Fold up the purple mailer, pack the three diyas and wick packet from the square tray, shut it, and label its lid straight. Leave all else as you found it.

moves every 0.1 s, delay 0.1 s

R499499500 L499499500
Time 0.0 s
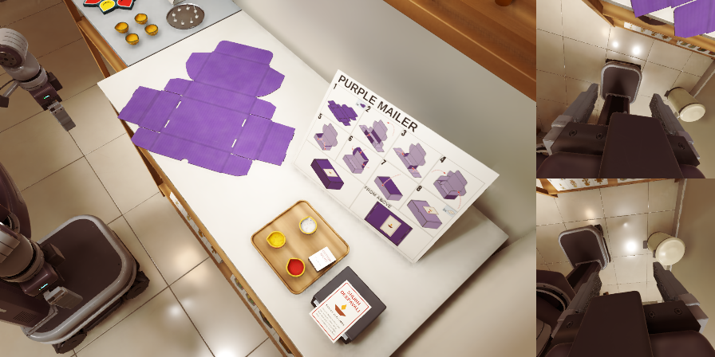C560 R391690296501600499568499427094e339596325 L354700412500600501568501427094e298603402

R499498501 L499498500
R499494501e500495500 L499494501e500495500
R499488500e500489500 L499489501e500489500
R499483500e501483500 L499484500e501483500
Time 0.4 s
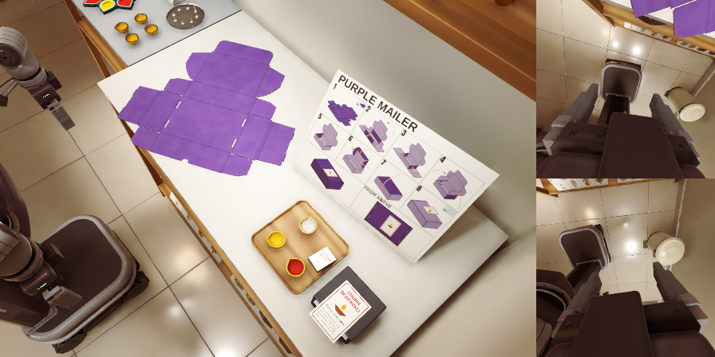C560 R391687296501600499568499427094e339594325 L354697412500600501568501427094e297601402

R499479501e500480500 L499480500e500480500
R499474501e498478501 L499474501e498478500
R499473500e498478501 L499473501e498477500
R499475500e499479501 L499475500e499478500
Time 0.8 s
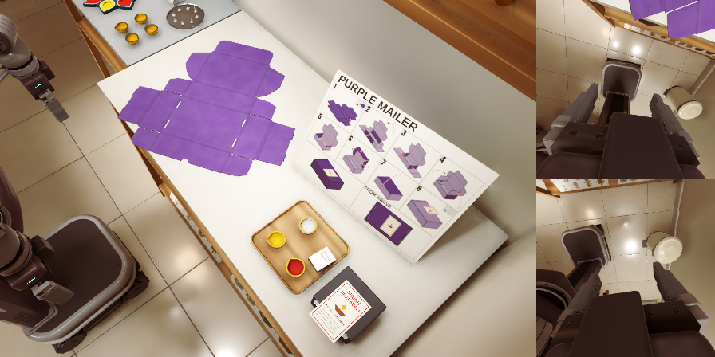C560 R391677296501600499568499427094e338585325 L354687412500600501568501427094e297592402

R499477500e500479500 L499478500e500479500
R499478501e500479500 L499478500e500479500
R499479501e501479500 L499479501e501479500
R499478501e500479500 L499479501e500479500
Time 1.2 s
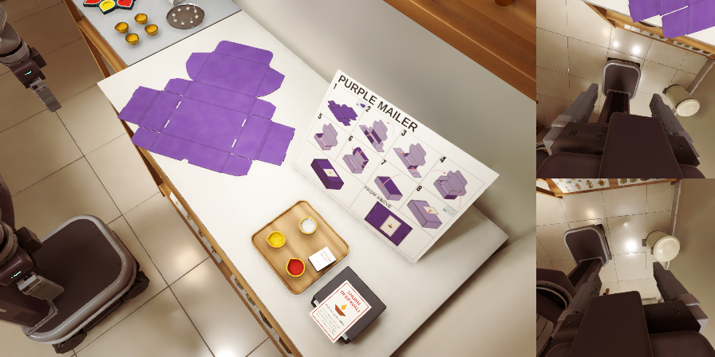C560 R391668296501600500568499427094e338577326 L354678412499600501568501427094e297583402

R499479500e501479500 L499480501e501480500
R499479500e500479500 L499478500e500479500
R499479500e500479500 L500479500e500479500
R499478501e500479500 L499478500e500479500
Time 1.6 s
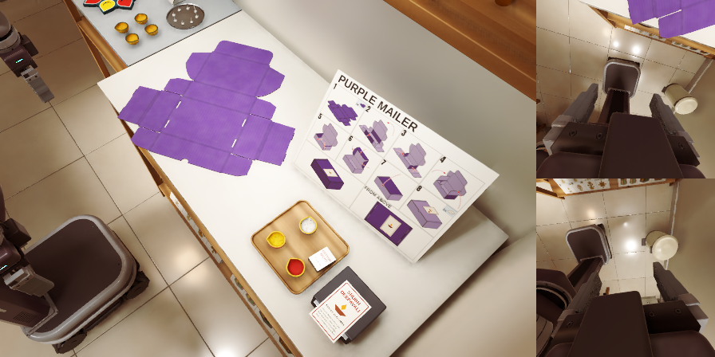C560 R391659296501600500568499427094e338568326 L354669412499600501568501427094e297574402

R499480501e501479500 L499480501e500480500
R499479501e500479500 L499479501e500479500
R499478500e500479500 L499479501e501479500
R499477500e500479500 L499478500e500479500
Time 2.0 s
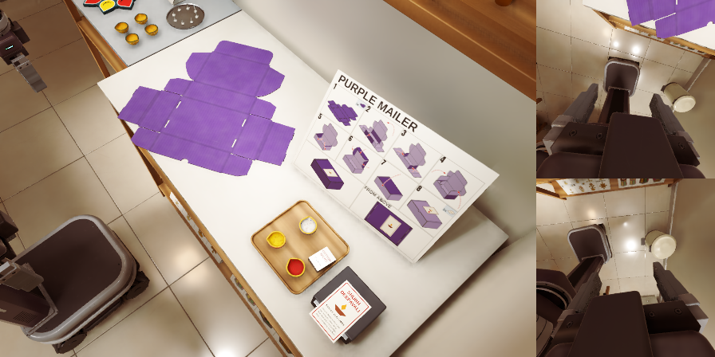C560 R391651296501600500568499427094e338559325 L354661412499600501568501427094e297565402

R499477500e500478500 L499477500e500478500
R499479501e500478500 L499479500e500479500
R499478501e500479500 L499479501e500479500
R499478501e500479500 L499479501e500479500
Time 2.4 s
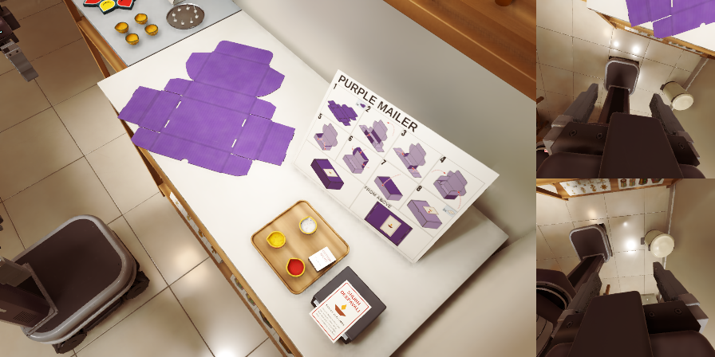C560 R391641296501600500568499427094e339550325 L354652412500600501568501427094e297556402

R499480500e501479499 L499481501e501479500
R499485500e503480498 L499485500e503481500
R499491500e502487499 L499491500e503487500
Re501495500
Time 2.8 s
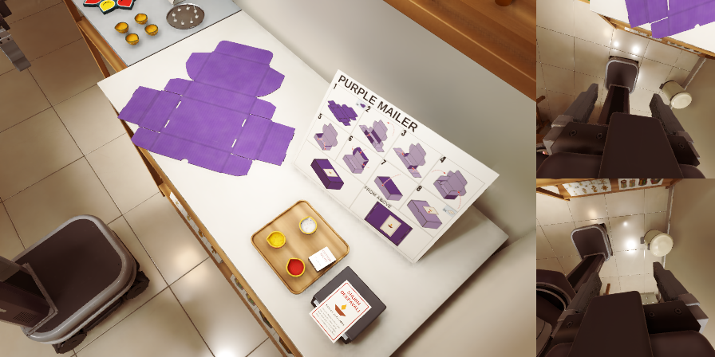C560 R391635296501600500568499427094e340542325 L354646412499600501568501427094e298549402

hold
hold
B501499500
B508496498
R499499501 B519491496
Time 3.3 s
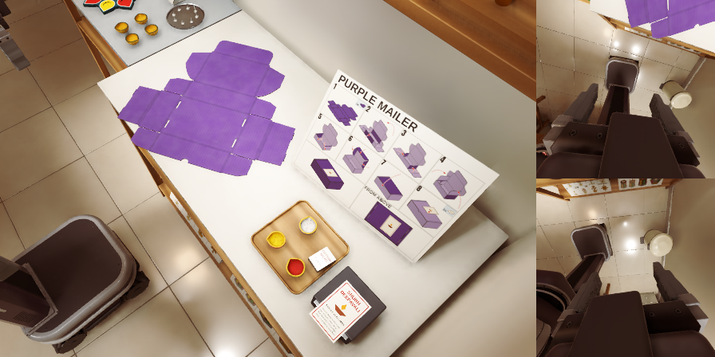C560 R392635296501600500568499427094e341542325 L354645412500600501568501427094e299548403

B531484493
B541479491
B550474490
B555472489
